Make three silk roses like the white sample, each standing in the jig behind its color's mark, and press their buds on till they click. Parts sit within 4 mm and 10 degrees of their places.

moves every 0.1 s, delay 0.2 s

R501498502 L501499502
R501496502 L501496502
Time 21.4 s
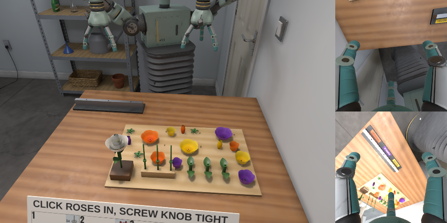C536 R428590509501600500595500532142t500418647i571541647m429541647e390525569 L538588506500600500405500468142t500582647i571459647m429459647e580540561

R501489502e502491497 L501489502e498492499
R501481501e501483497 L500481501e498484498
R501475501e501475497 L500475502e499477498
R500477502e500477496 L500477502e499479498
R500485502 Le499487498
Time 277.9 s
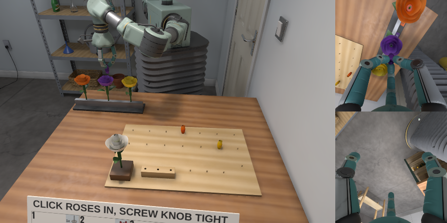C536 R390582666500600499534499406142t500418647i571541647m429541647e449517705 L430608496497600499423498564009t500513646i511494646m489493646e488570460

L500514500500500501500
L501512500
L500510500
L499509499
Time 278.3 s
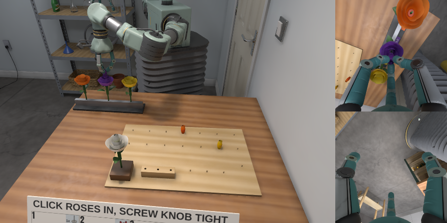C536 R390582666500600499534499406142t500418647i571541647m429541647e449517705 L428614495494600497424497564009t500513646i511494646m489493646e488574460

L497507499
L496507498
L497507499
L498507499
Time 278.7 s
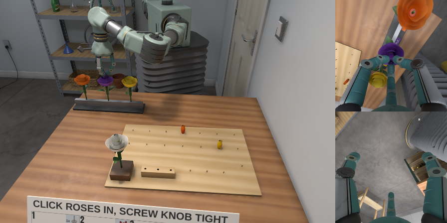C536 R390582666500600499534499406142t500418647i571541647m429541647e449517705 L427617495494600497424497564009t500513646i511494646m489493646e488576460

L500508500
L501510500
hold
hold
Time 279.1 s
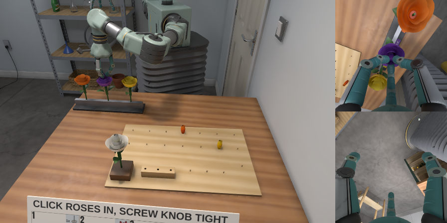C536 R390582666500600499534499406142t500418647i571541647m429541647e449516705 L426619495493600497424497564009t500513646i511494646m489493646e488577460

hold
L502504499
L502499499
L502495499
L502492499
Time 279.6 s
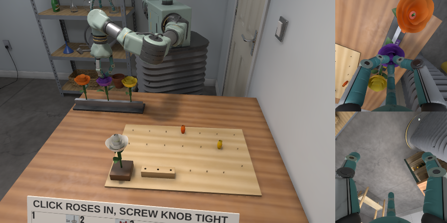C536 R390582666500600499534499406142t500418647i571541647m429541647e449517705 L426619495493600497424496564009t500513646i511494646m489493645e488577460

L502491500
hold
hold
hold
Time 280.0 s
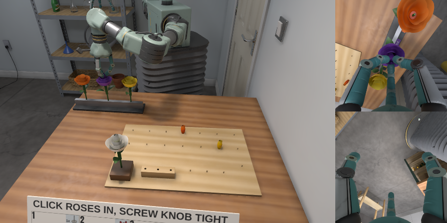C536 R390582666500600500534500406142t500418647i571541647m429541647e449517705 L426618494494600497424497564009t500513646i511494646m489493645e488576460

hold
hold
L500501500t500489494i485509490m514508491
L501503500t500491496i488507493m511507494
L501505500t500493496i490505494m509505495
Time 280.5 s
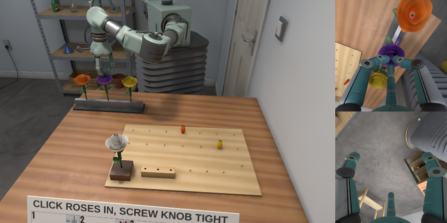C536 R390582666500600499534499406142t500418647i571541647m429541647e449517705 L426617494494600497424497564009t500513646i511494646m489493645e488575460

L501505500t500494497i491504495m507504496
Lt500495497i493503496m506504497
Lt500496498i493503497m505504498
Li494503497m504503498
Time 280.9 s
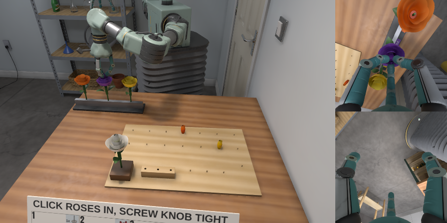C536 R390582666500600499534499406142t500418647i571541647m429541647e449517705 L426619494494600497424497564010t500513646i512494646m489493646e488576460

hold
Lt500496499i495502498
Lt500497499m504503498
Lt500498499i497501499m502501499
Lt500500499i499500500m500500501
Lt500501500i501499500m499499500
Lt500501500m499499500
Lt500501500
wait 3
Lt500507500i507496500m494497500
Li509495499m493497500
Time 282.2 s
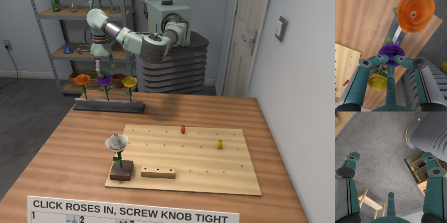C536 R390582666500600499534499406142t500418647i571541647m429541647e449517705 L426619494494600497424497564015t500516646i513493647m487492646e488577460

Li507496499
Li503498500
hold
hold
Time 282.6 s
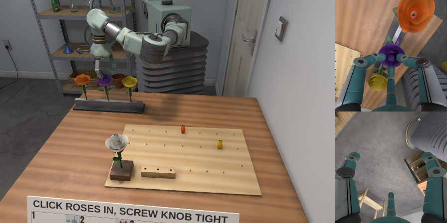C536 R390582666500600499534499406142t500418647i571541647m429541647e449517705 L426619494494600497424497564029t500523646i521489646m481489646e488577460

L505491498500499500500i499500500
L510483495
L524478487500497500500
L538479479501496500500
L551485472501494500500
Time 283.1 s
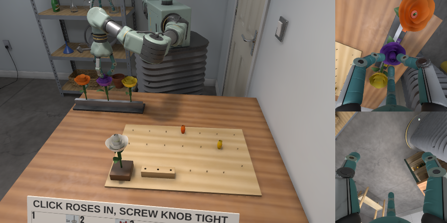C536 R390582666500600499534499406142t500418647i571541647m429541647e449517705 L427616493494600497423497564030t500523646i520488646m480489646e489576460

L557492468501492499500
L560500466501491499500
L560505466501491498500
L560508466501491498500
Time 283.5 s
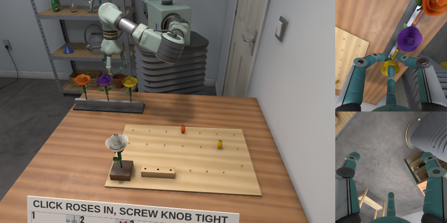C536 R390582666500600499534499406142t500418647i571541647m429541647e449517705 L443612485494600498419496558030t500523646i520488646m480489646e504574456

L560511467501490498500
L559513467501489499500
L559515467501489499500
L559516467501489499500
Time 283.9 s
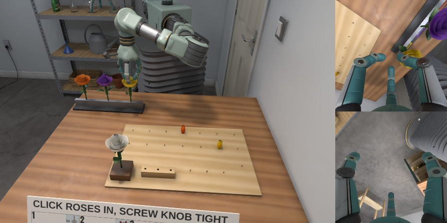C536 R390582666500600499534499406142t500418647i571541647m429541647e449517705 L462615474496600498413497549030t500523646i520488646m480489646e526577456

L559518467501489498500
L558519468500489498500
L557521468500490498500e551512525
L556522469500490498500
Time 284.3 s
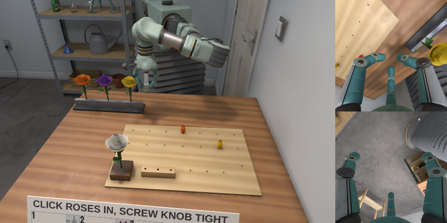C536 R390581666500600499534499406142t500418647i571541647m429541647e449517705 L481620463497600500408497538030t500523646i520488646m480489646e547582461

L556524469500490499500
L555527469500491499500
L554530470500492499500e536509526
L549534473500493499500e529512523
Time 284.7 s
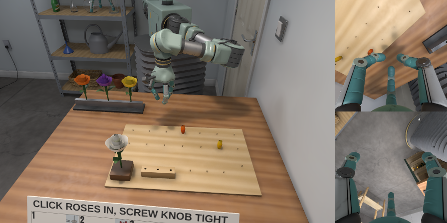C536 R390581666500600499534500406142t500418647i571541647m429541647e449517705 L499628453498600500404499528030t500523646i520488646m480489646e564585469

L543535476500493499500
L531533483500495499500
L520528489
L510517496
